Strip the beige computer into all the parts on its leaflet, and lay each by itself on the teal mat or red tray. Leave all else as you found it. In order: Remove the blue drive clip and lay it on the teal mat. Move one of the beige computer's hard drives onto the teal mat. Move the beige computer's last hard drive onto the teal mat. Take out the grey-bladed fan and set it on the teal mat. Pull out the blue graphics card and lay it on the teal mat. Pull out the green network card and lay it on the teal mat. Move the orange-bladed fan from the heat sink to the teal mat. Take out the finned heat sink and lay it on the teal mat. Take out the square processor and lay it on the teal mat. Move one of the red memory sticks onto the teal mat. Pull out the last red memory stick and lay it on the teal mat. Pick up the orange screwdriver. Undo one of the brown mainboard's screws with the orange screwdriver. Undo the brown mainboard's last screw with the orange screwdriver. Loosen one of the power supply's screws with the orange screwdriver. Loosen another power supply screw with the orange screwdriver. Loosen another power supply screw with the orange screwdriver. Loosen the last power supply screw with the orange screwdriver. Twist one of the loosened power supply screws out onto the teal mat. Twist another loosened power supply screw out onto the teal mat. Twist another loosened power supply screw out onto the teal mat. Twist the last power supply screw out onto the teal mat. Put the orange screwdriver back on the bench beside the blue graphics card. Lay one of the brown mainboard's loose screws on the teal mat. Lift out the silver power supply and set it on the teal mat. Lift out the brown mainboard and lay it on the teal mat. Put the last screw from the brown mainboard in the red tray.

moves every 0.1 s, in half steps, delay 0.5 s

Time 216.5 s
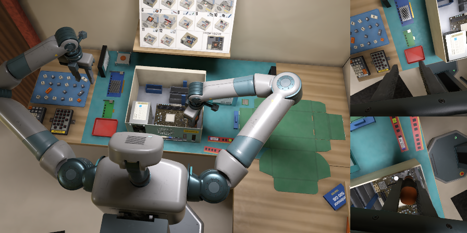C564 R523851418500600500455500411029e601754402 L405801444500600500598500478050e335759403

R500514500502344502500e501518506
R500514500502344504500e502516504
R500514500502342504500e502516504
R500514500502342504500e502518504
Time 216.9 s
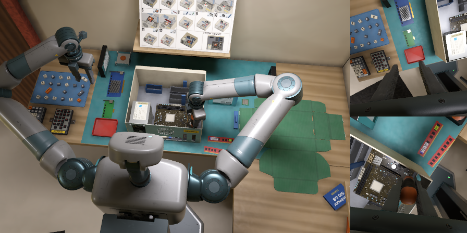C564 R523851418499600499537499407029e601755402 L405801444500600500598500478050e335759403

R500514498502342504500e506518501
R500514498502342504500e504518502
R500514498502342504500e504518502
R500514498500350504500e506516501
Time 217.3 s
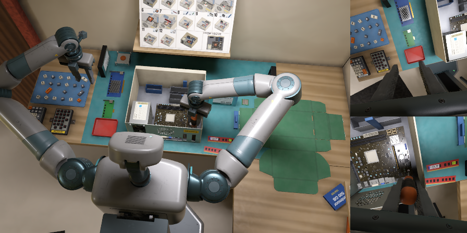C564 R523851419500600498594499466029e601756403 L405801444500600500598500478050e335759403

R500514498500390504500
R500514498500436504500
hold
hold
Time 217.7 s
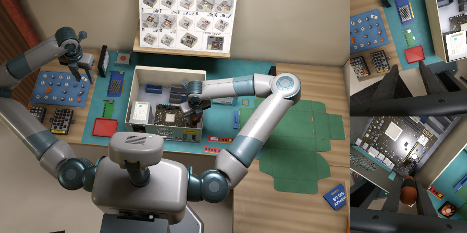C564 R523851419501600498588500548029e601757403 L405801444500600500598500478050e335759403

hold
hold
R500500498
R500486498500500502500
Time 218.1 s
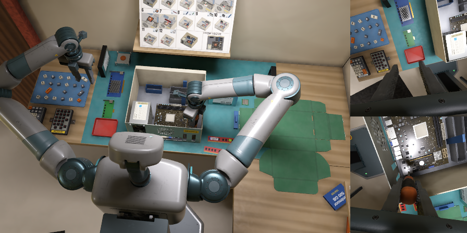C564 R523851419502600499549500587029e601757403 L405801444500600500598500478050e335759403

R500470498500518502500
R502458498502542502500
R502458496502576500500e501468488
R500468496502606498500e495470494
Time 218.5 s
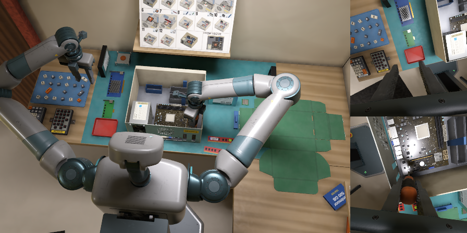C564 R523851419502600499547500588029e601757403 L405801444500600500598500478050e335759403

R500474498500626498500e493468495
R498478500500636500500e493472495
R498478500500640500500e491474495
R498480500500640500500e491472495
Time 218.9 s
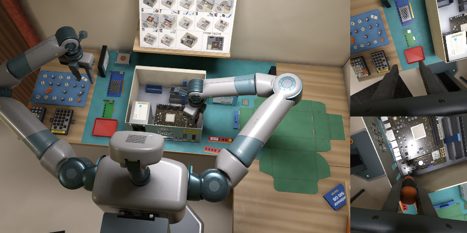C564 R523847419500600499558500581029e602756402 L405801444500600500598500478050e335759403

R498480500500640498500e490472497
R498480500502640498500e487468495
R496480502502642498500e489466495
R496480504502642500500e487466493
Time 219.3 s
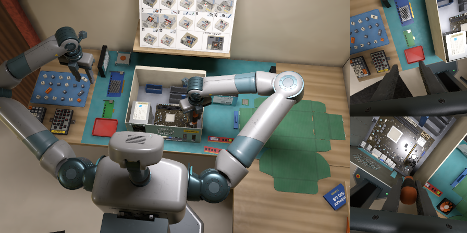C564 R522843419500600499596500528029e601751401 L405801444500600500598500478050e335759403

R496480504502642500500e485464493
R494480505502640500500e484466496
R494482505502640500500e482466496
R494482505500640500500e481464494
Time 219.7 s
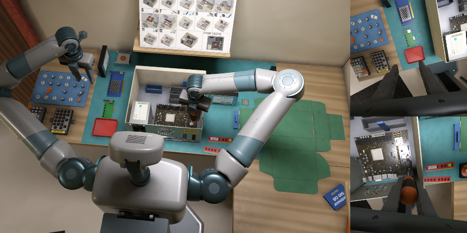C564 R522840419501600499589499453029e599746400 L405801444500600500598500478050e335759403

R496486502500642500500e479464494
R498490500500642500500e479464492
R504498496502642498500
R507504491502640498500
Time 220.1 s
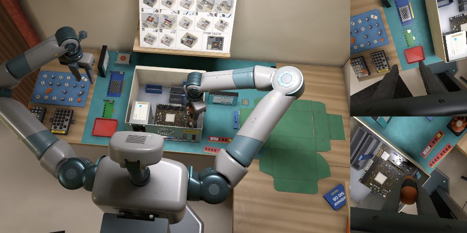C564 R521837420501600500531499405029e597740399 L405801444500600500598500478050e335759403

R509510489502640498500e483472494
R509512487502640500500e483470492
R509514489502642500500e479470494
R507516489502642500500e476470496
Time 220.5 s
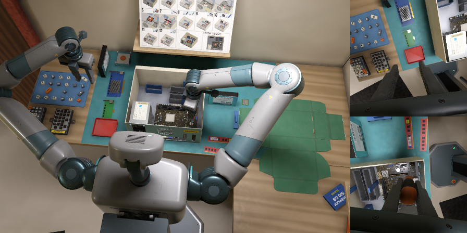C564 R520836421500600499456499410029e594734397 L405801444500600500598500478050e335759403

R507516491500642500500e474470496
R505518493500642500500
R505518493500640498500
R503518494500638498500
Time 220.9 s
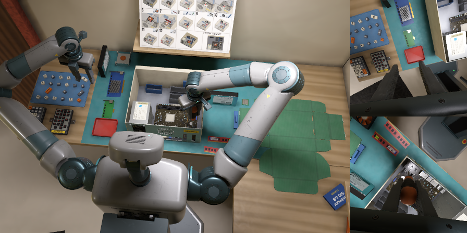C564 R522837420501600500406500466029e592729396 L405801444500600500598500478050e335759403

R503520494500624498500e485502511
R502520496502604500500e514532517
R504516498502570500500e524540516
hold
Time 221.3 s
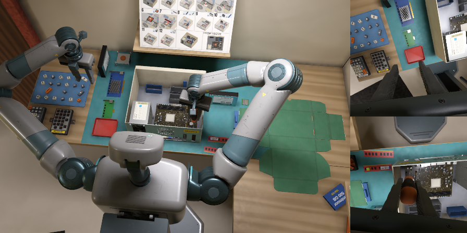C564 R522840419500600500409500542029e588724395 L405801444500600500598500478050e335759403

hold
hold
R500498496
hold
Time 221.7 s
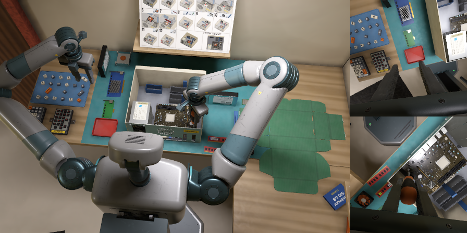C564 R522843419501600500453501588029e585723396 L405801444500600500598500478050e335759403

R502500496500502500500
R502508496500508500500e509522511
R502518496500518500500e518540516
R500524496500524500500e526556522
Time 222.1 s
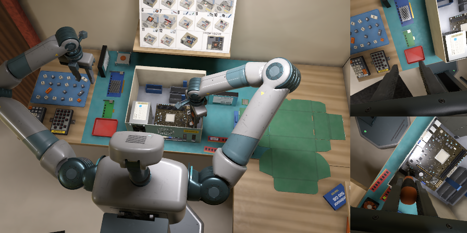C564 R523844419500600500463500593029e587726397 L405801444500600500598500478050e335759403

R500528498500528502500e526560522
R502526498500528502500e516550519
R502524498500526500500
R502516498500520500500
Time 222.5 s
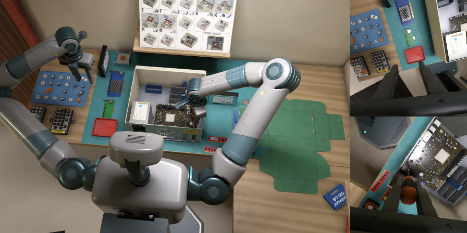C564 R523845418501600500465500594029e587726397 L405801444500600500598500478050e335759403

R500510498
R500510498e505520508
R500516498e507528511
R502514498e507526509
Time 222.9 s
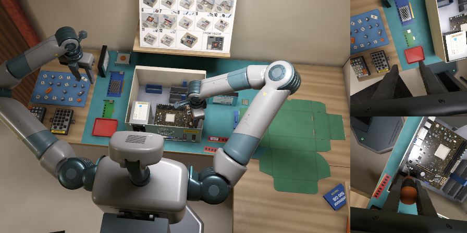C564 R523849418500600499479501598029e591734400 L405801444500600500598500478050e335759403

hold
hold
hold
R502512498500452502500e523546506
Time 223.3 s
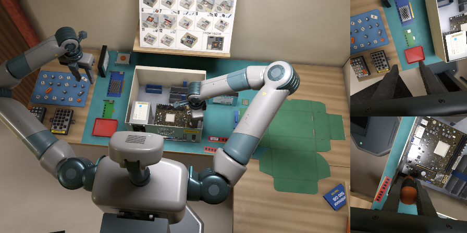C564 R523852418500600499486501599029e591737402 L405801444500600500598500478050e335759403

R502512496500404502500e533562507
R504512496500366502500e541578506
R504512498500350502500
R506512497498344502500
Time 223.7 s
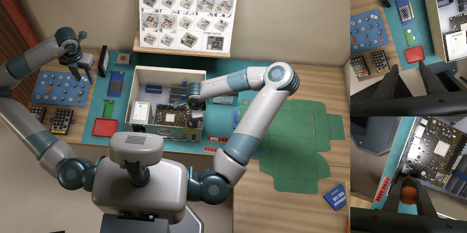C564 R523852418501600500486501599029e592738402 L405801444500600500598500478050e335759403

R504512498500342502500e516532502
R504510498500340502500e510522501
R504510498500340502500e508518501
R504510498500340502500e506518501
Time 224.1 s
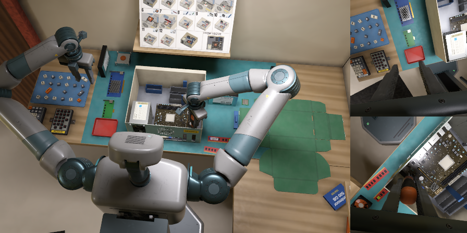C564 R522852418501600500442501581029e595744403 L405801444500600500598500478050e335759403

R504510500500342502500e506518501
R504510500500342502500e506518501
R502510500500342502500e506518501
R502510500500340502500e506518501
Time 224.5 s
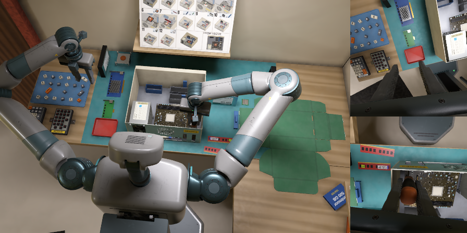C564 R523852418501600500400501510029e598750403 L405801444500600500598500478050e335759403

R502510500500340502500e506518501
R502510500502340502500e506516501
R502510500502342502500e506516501
R500510500500342502500e504516504
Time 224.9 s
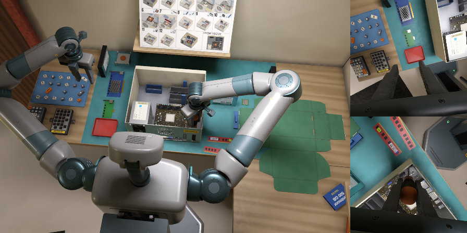C564 R523852418500600500427500431029e599751403 L405801444500600500598500478050e335759403

R500508500500342502500e506516501
R500508500500340502500e506516501
R500508498500340502500e508516501
R500508498500340502500e504520504
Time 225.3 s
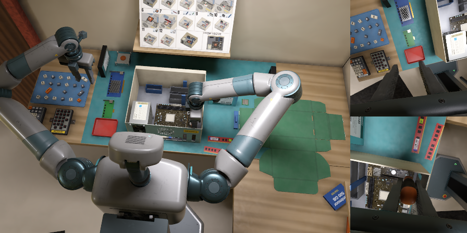C564 R523852418500600500505500400029e600752402 L405801444500600500598500478050e335759403

R500508498500340502500e504516504
R500508496500340502500e506514501
R500508496500342502500e504512502
R500508496500342502500e504512502
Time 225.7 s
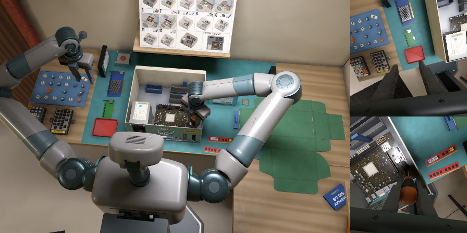C564 R523852419500600499579499438029e600753403 L405801444500600500598500478050e335759403

R500508496500348502500e500516504
R500508496500388502500e500516504
R500508496500434502500e502512502
hold
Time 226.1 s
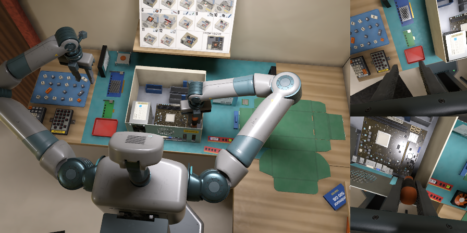C564 R523852419500600499598500520029e601755403 L405801444500600500598500478050e335759403

hold
hold
hold
R502496498
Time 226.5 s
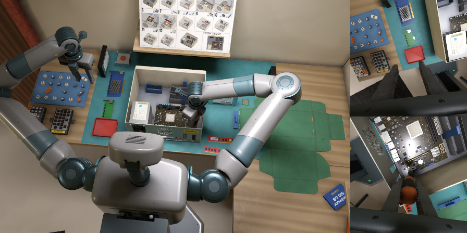C564 R523852419500600499559500581029e601756403 L405801444500600500598500478050e335759403

R502486498500508500500
R502484498500546500500
R500486498500592500500e498486498
R500492496500626500500e498486498
R500496498500644500500e498484498
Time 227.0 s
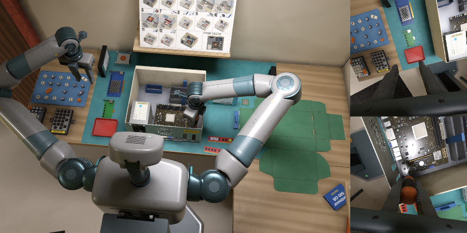C564 R523852419500600500553500585029e601756403 L405801444500600500598500478050e335759403

R502498498500650500500
R502498498500654500500e498490498
R502498498500654500500
R502498498500654500500e496488498
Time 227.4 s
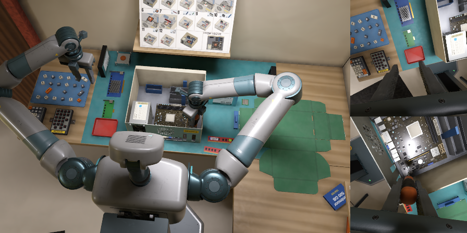C564 R523850419500600499569500573029e601755402 L405801444500600500598500478050e335759403

R502498498500654500500
R502498498500654500500e496488498
R502498498500654500500
R502498498500654500500e494488501
